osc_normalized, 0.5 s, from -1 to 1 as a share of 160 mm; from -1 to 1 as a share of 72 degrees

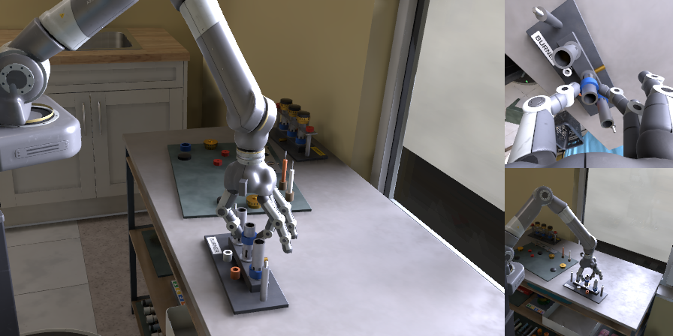R 397 -428 105, 3 -3 -100, 61 -79 4, 30, tips 0 -27 176, 30 94 176, 0 26 178, -30 94 176. Base. Camera -284 -1272 759, 57 71 -42, 80 -60 6

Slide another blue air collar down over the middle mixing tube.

[-0.001, -0.001, -0.244, 0.000, 0.000, 0.000, 0.81, 0.000, 0.000, 0.000, 0.000, 0.000, 0.000, 0.000, 0.000, 0.000, 0.000, 0.000, 0.000, 0.000, 0.000, 0.000]
